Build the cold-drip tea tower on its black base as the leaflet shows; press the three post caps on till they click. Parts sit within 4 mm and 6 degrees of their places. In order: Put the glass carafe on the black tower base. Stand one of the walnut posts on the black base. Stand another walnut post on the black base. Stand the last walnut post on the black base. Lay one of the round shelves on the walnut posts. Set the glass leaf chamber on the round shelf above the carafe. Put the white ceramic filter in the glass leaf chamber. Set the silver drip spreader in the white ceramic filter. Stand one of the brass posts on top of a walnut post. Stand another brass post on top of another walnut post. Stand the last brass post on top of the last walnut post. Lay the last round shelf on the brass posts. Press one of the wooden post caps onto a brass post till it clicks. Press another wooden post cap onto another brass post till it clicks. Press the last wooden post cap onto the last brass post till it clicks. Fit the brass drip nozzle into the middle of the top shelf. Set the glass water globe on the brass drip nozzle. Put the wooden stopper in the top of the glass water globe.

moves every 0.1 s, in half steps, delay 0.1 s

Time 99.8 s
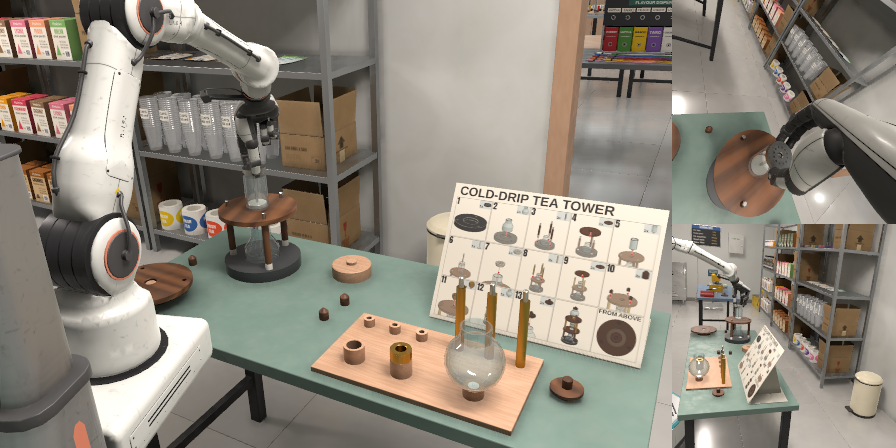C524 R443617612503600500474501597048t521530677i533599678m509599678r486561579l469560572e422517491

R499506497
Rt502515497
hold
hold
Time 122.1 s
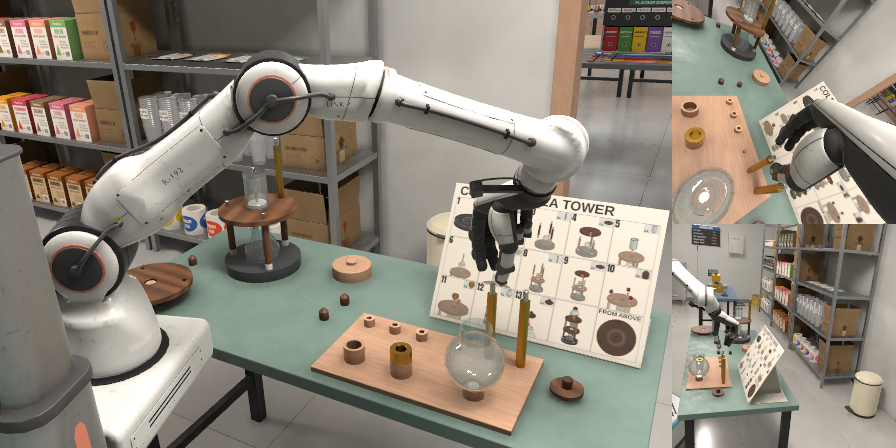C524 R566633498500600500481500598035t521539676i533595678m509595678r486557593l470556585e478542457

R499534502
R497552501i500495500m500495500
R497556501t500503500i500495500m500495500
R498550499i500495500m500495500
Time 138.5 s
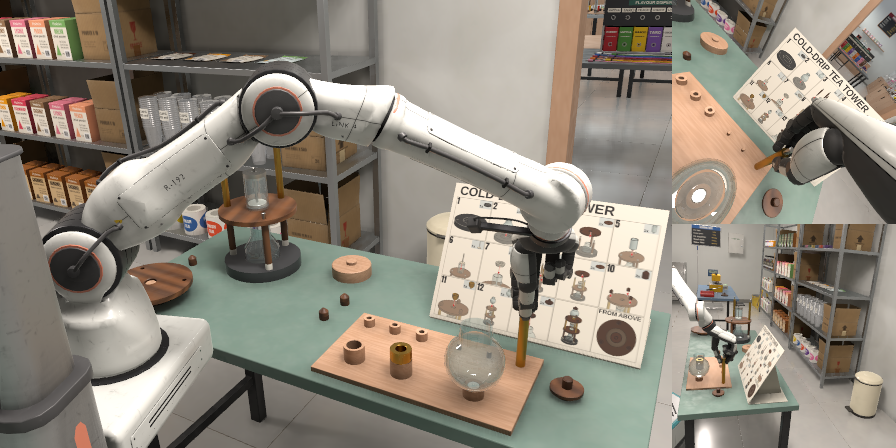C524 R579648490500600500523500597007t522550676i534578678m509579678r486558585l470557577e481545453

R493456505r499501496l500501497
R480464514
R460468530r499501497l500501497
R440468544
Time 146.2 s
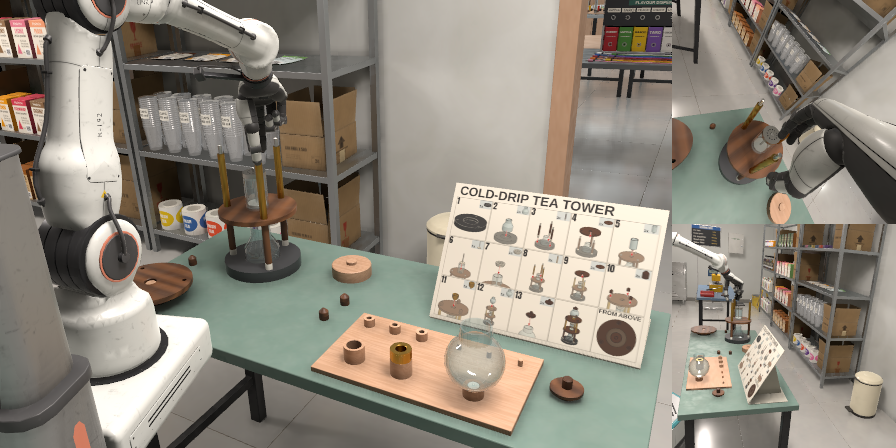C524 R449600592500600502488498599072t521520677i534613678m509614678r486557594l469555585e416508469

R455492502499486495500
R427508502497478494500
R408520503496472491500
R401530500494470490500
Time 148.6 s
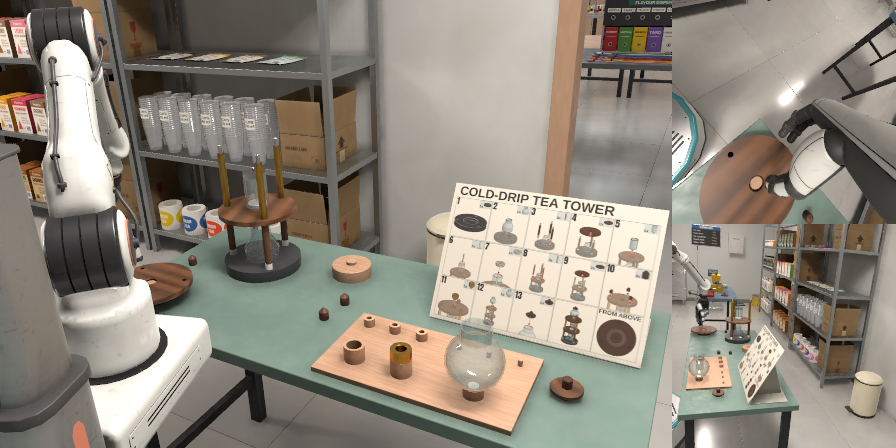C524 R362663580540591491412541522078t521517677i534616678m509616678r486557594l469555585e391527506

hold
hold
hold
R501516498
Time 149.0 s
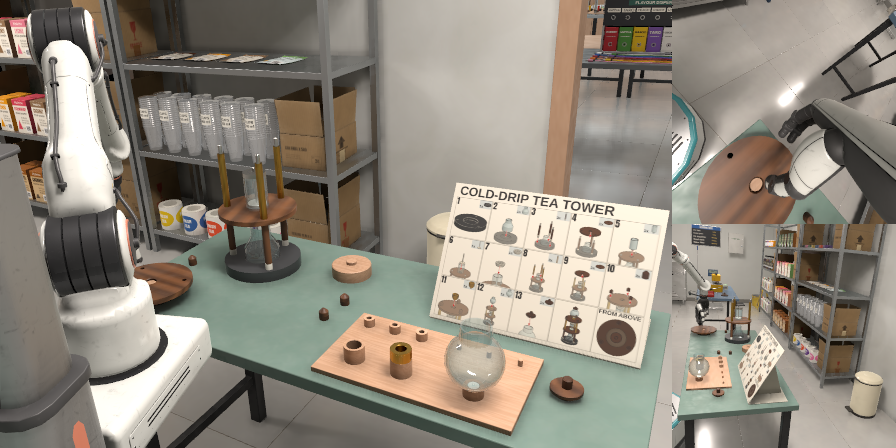C524 R362663580540591491411541523078t521517677i534616678m509616678r486557594l469555585e391527506

R503534499499502502500
R505544499
R508542498500500504500
R513528494501500510500
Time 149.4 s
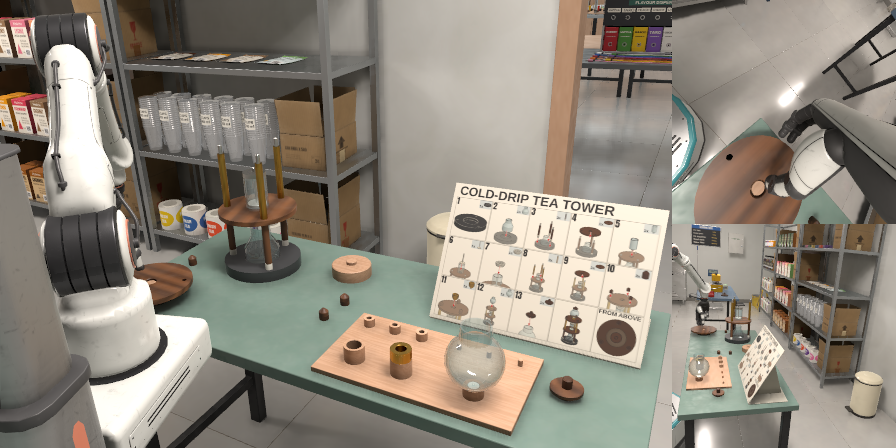C524 R362670580539591490411540523078t521517677i534616678m509616678r486557594l469555585e390530509

R517512494504500514500
R519500495505500515500
R519500495505500515500
R515496495504500516500
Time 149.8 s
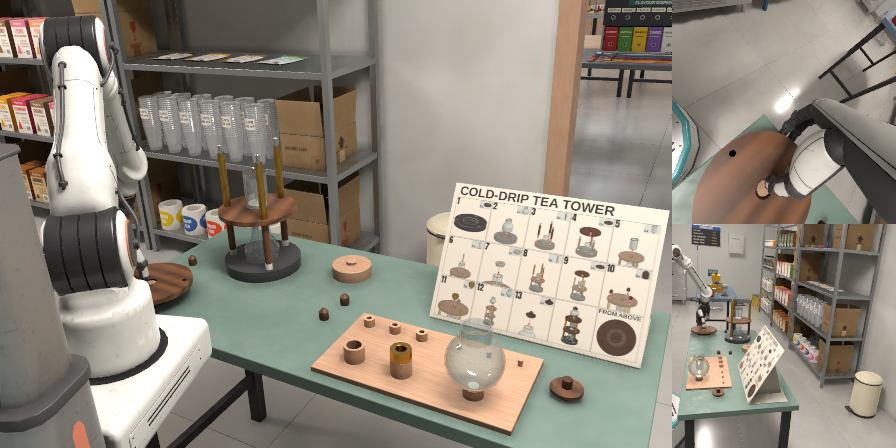C524 R365674579531595491408532523078t521517677i534616678m509616678r486557594l469555585e394530511

R512492495503500518500
R509490496503500518500
R508490498504500516500
R509492496504500516500
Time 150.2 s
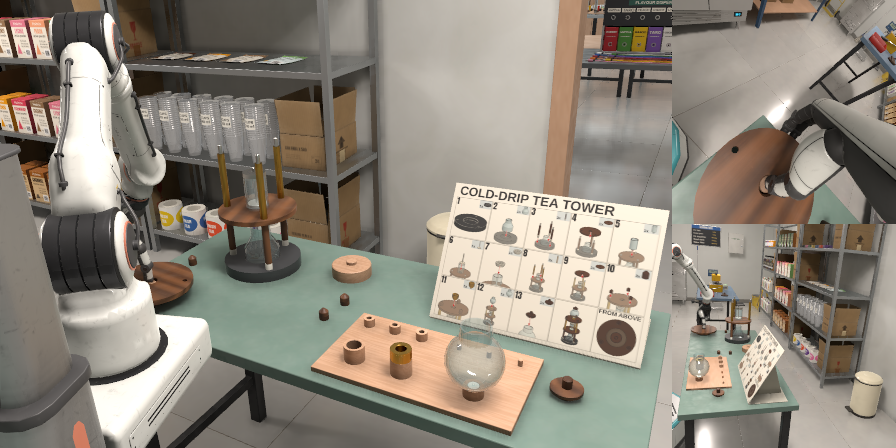C524 R366673579519598495405520524079t521516677i534617678m509616678r486557594l469555585e398528510

R509490496505500519500
R509492496505500519500
R509492496503500518500
R509494496503500518500t500501499i500498499
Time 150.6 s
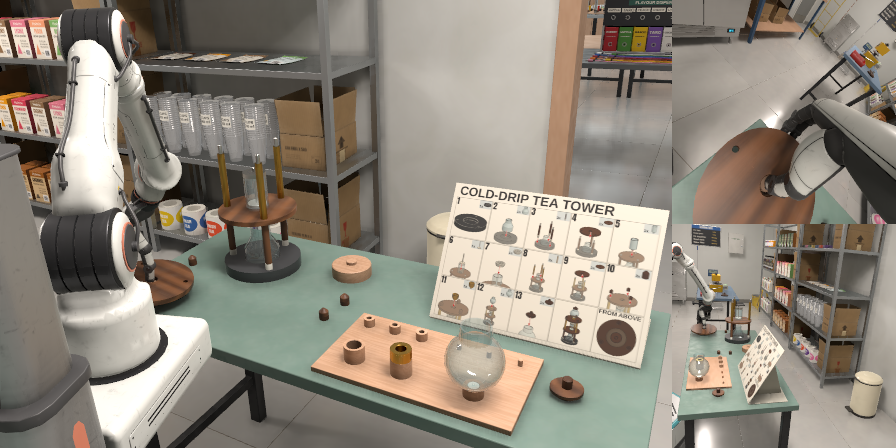C524 R367671579506600499403506525079t521516677i534617678m509617678r486557594l469555585e403527509

R509494496503500518500
R510494494503500518500
R510494494503500518500t500502500
R507494495505500519500
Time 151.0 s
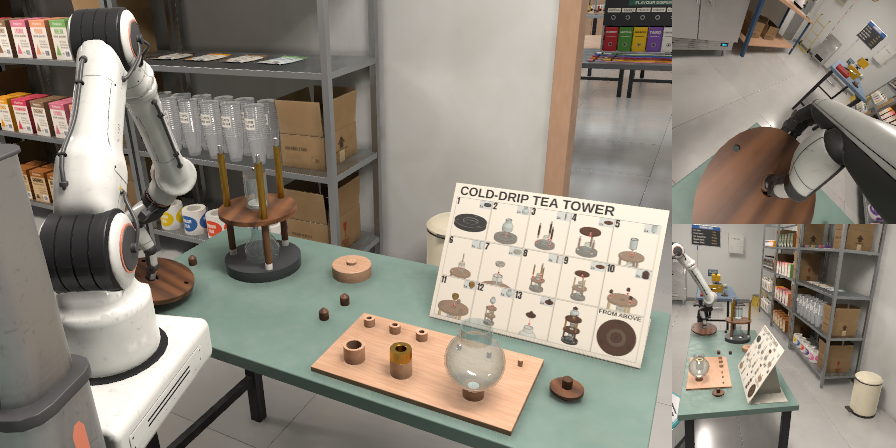C524 R368670579494600501403494525079t522516676i534617677m509617678r486557594l469555585e407528510

R507494495505500519500
R507496495502500517500t499501501
R507498495501500514500i500497501
R504500498501500510500
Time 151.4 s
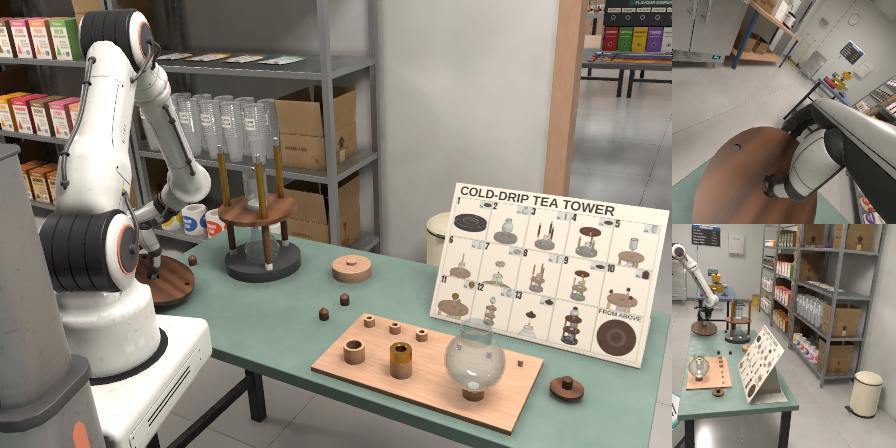C524 R369668579481598505405481525079t521517676i534617677m509617678r486557594l469555585e411529511

hold
Ri499497500
hold
Rt501510500
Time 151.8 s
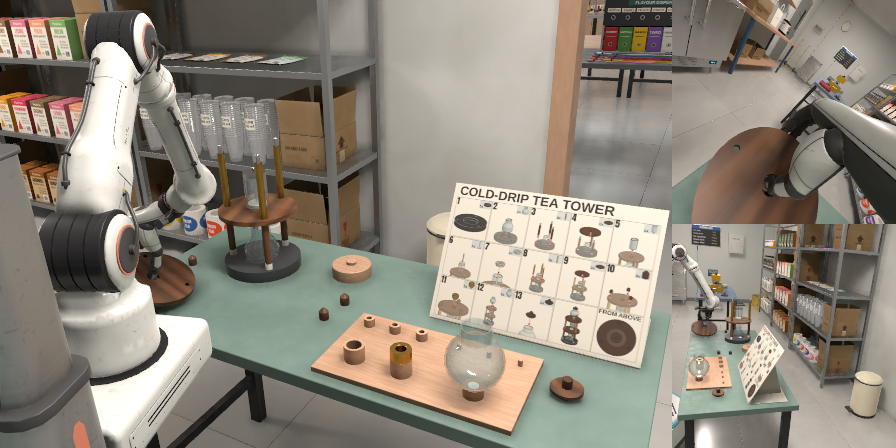C524 R369667579478597505406477525078t522517677i534616678m509617678r486557594l469555585e412529511

Rt503522500
hold
Rt502518500i500495500m500499500
Ri499491499m500497499
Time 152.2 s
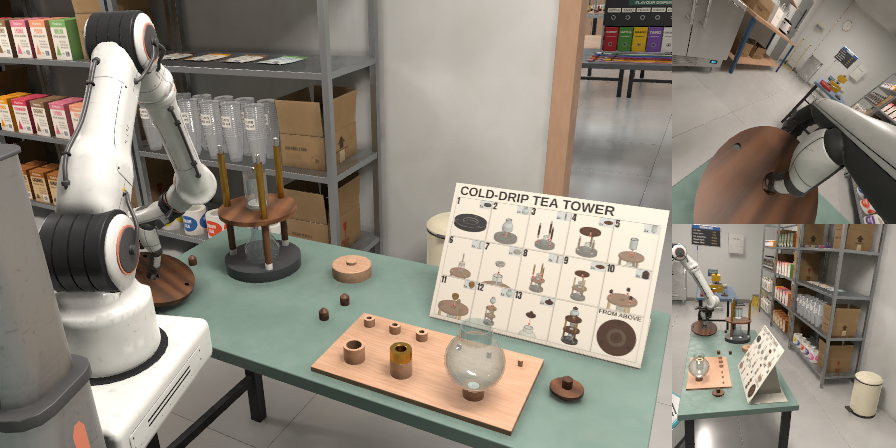C524 R370667579478597505406478525076t522522678i534619678m509618678r486557594l469555585e412529511

Rt501515499
hold
R498504496i499492500m500498500
hold
Rt501515499
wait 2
R495492497500500500500
R495482497499500497500
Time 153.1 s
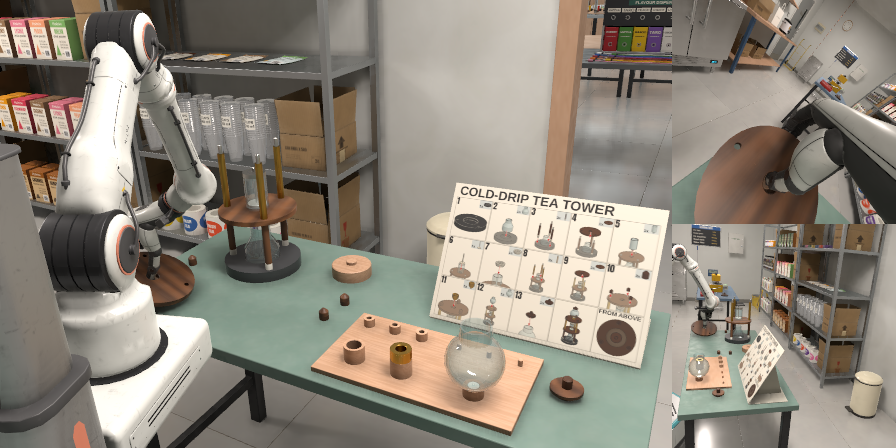C524 R370667579478597505406478525075t522522678i533619678m509618678r486557594l469555585e412529511

R494480499497500489500
R492488498495500481500t501513499i499492500
R491492499495500476500t501514499
R493492500493500475500t502515499
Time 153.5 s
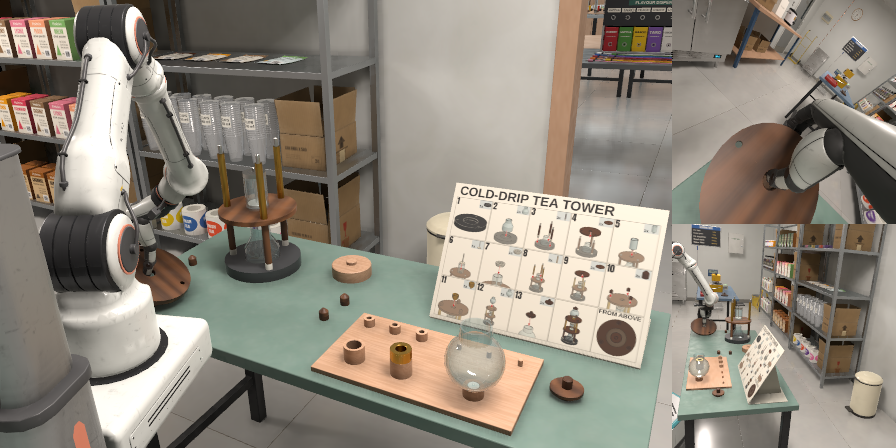C524 R369665578487599503404487525068t522527678i533617678m509616678r486557594l469555585e409526508

R493490500493500475500
R493492500494498474500i499492500
R493494500496498475500
R493494500495500476500
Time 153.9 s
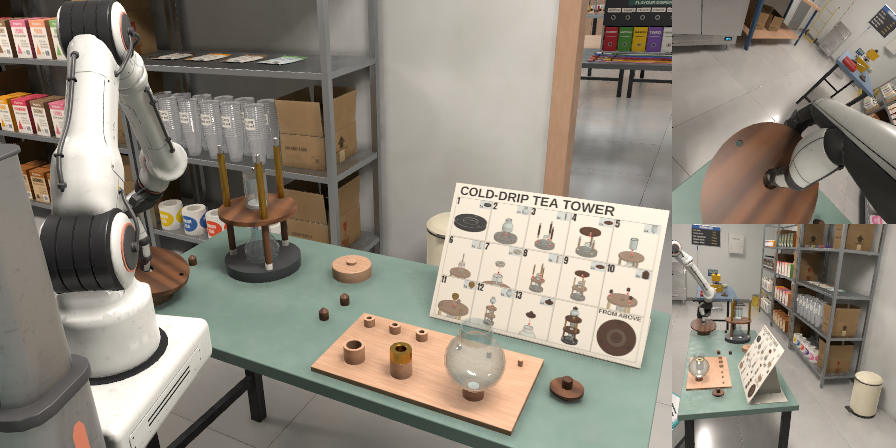C524 R368664579506600498403506525067t522529679i533619678m509616678r486557594l469555585e403524505

R494494499497500482500
R496492500498500487500
R499494497500500493500
hold
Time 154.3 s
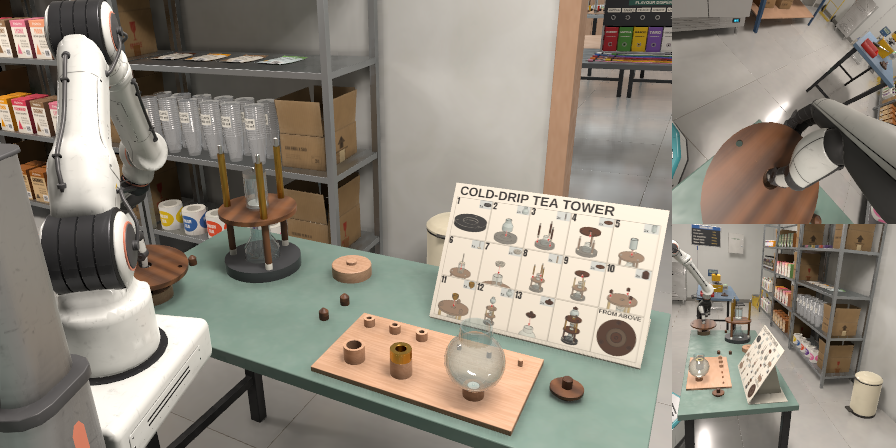C524 R367664579519598495405520524067t522529679i533619678m509616678r486557594l469555585e399524504

hold
hold
R510478503500506500500
R521456508500512500500
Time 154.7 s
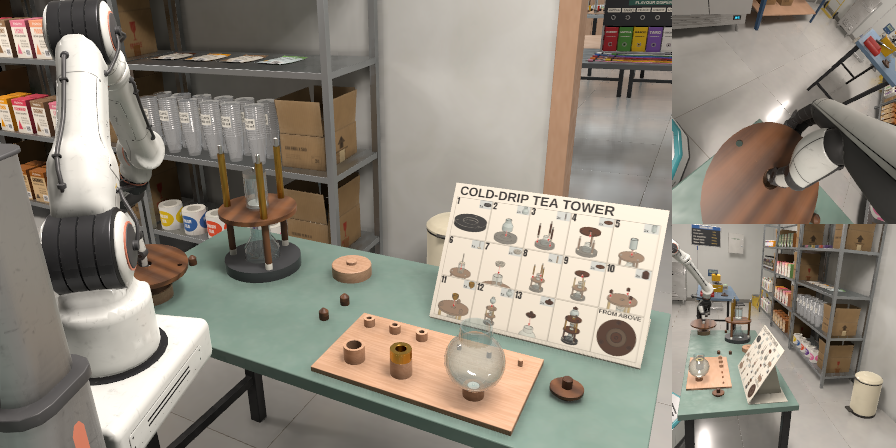C524 R367664579520598495405521524067t522529679i533619678m509616678r486557594l469555585e399524504

R534432513500520500500
R544418516499526502500
R550406522499530502500
R552404523500532500500
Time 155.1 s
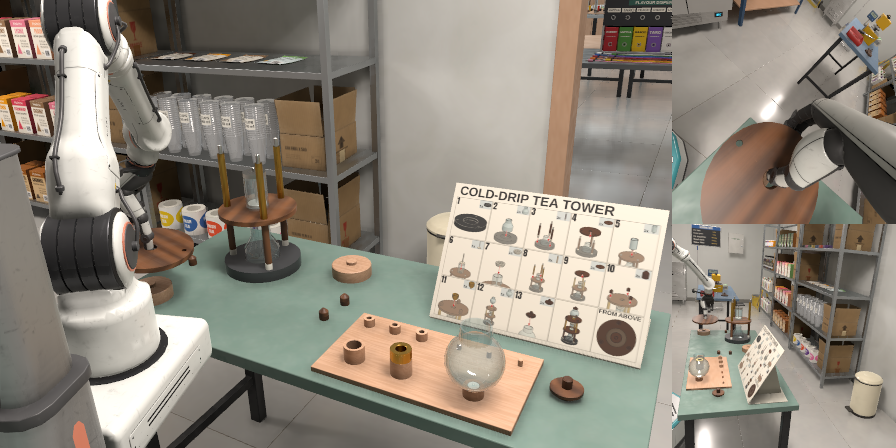C524 R374651582518598492410520538067t522529679i533619678m509616678r486557594l469555585e403519497

R551402525498532499500
R551402525498532499500
R550404526497532498500
R551404527497532498500
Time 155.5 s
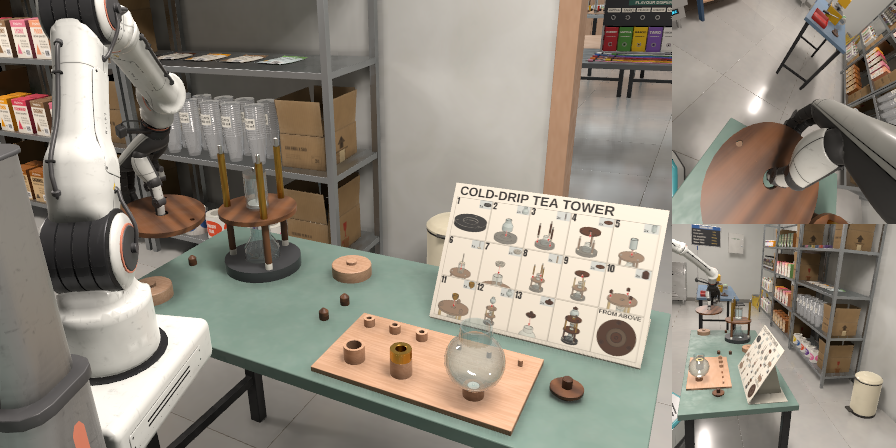C524 R384630587515598488421519558067t522529679i533619678m509616678r486557594l469555585e407514488

R552404530497530498500
R553404533497530498500
R555412536497532498500
R560418539495532497500
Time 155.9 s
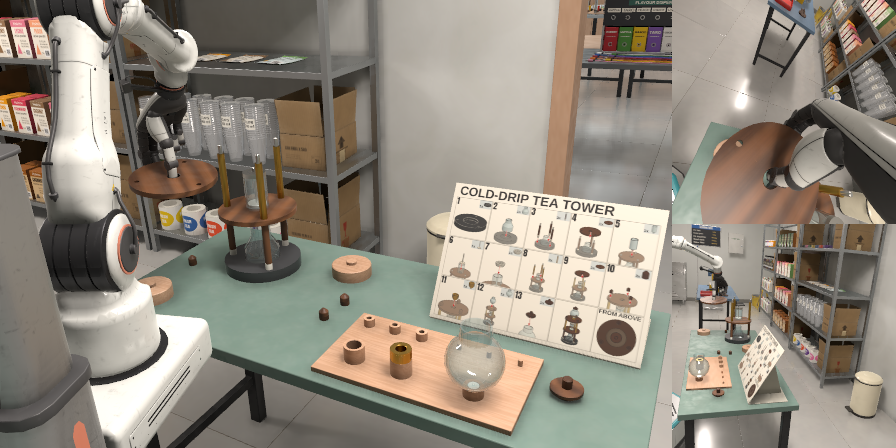C524 R395610594511598483437520575067t522529679i533619678m509616678r486557594l469555585e409512484

R569428544495532497500
R575440550495534497500
R585460553495534497500
R588478555496532495500
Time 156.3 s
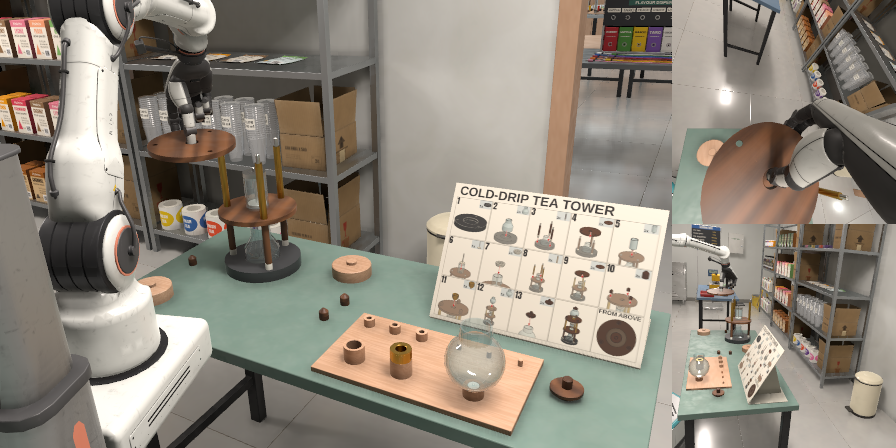C524 R410594604507597477459524588067t522529679i533619678m509616678r486557594l469555585e412515489

R593494556497530494500
R591508555497526494500
R587518550497524494500
R578526545497522494500
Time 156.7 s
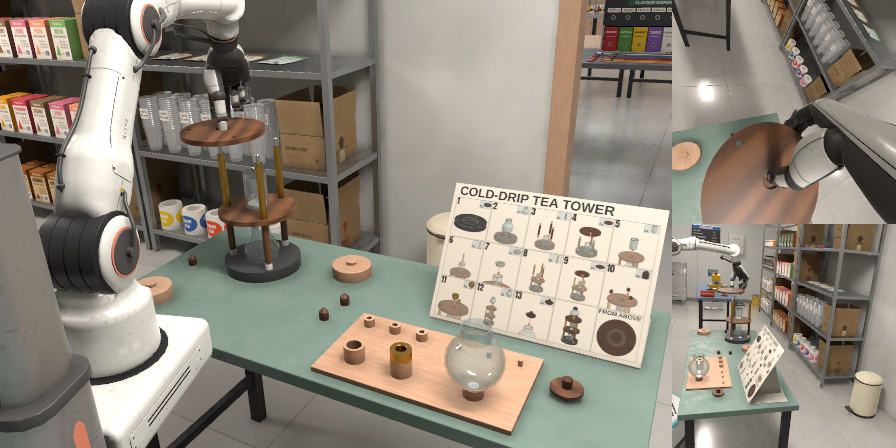C524 R429592616503596472481528594067t522529679i533619678m509616678r486557594l469555585e418523502

R555526532499514495500
R533524519499508497500
R514512508
hold
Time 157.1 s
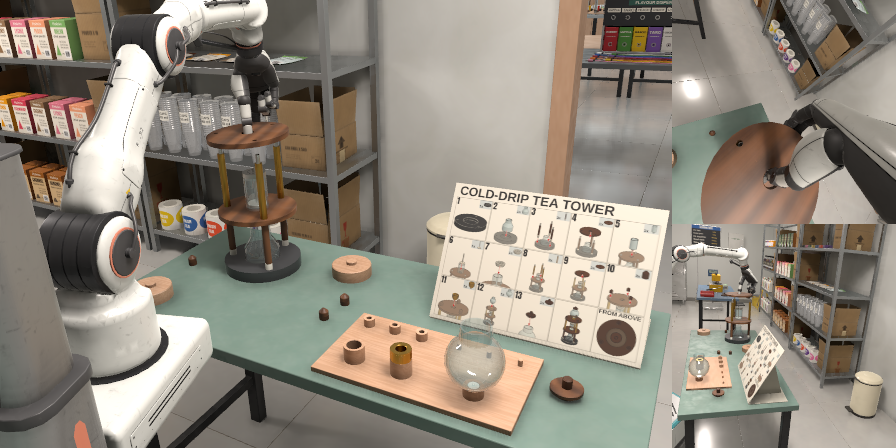C524 R442598624502595470493530595067t522529679i533619678m509616678r486557594l469555585e423532512

hold
hold
hold
R501502494501500503500
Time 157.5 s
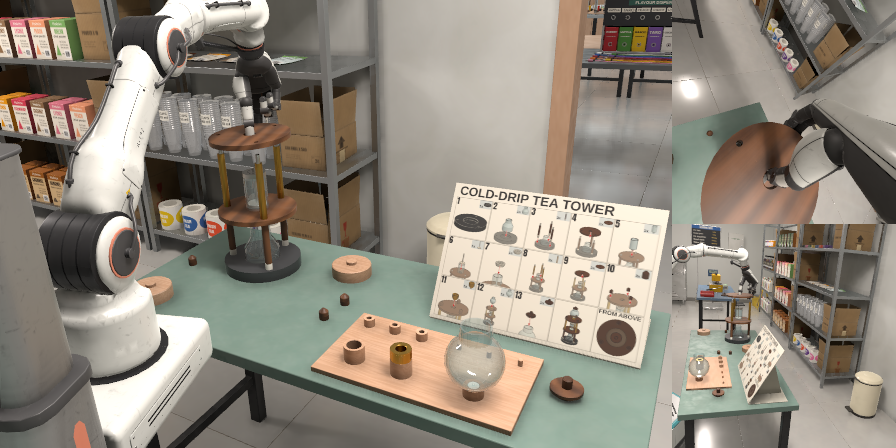C524 R442598624502595470494530595067t522529679i533619678m509616678r486557594l469555585e423532512

R502504492499502506500
R503508495
R501510498
R499514497
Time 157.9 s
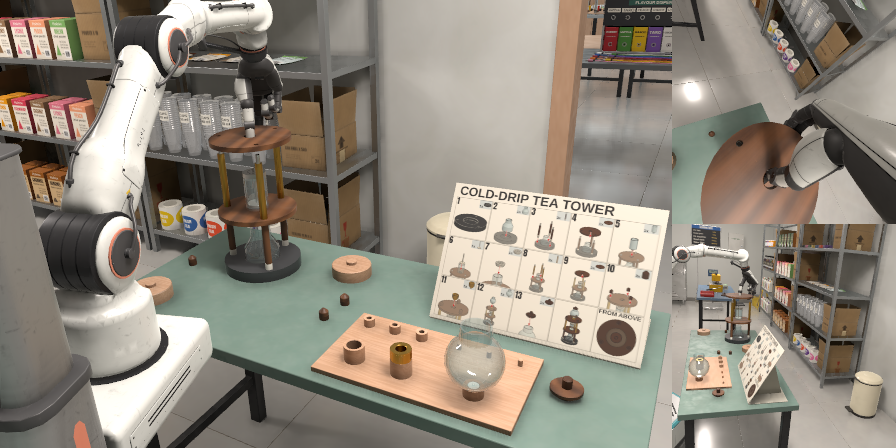C524 R443600624500595470494530595067t522529679i533619678m509616678r486557594l469555585e424532512

R499516497
R499520497
R499524497
R499522497
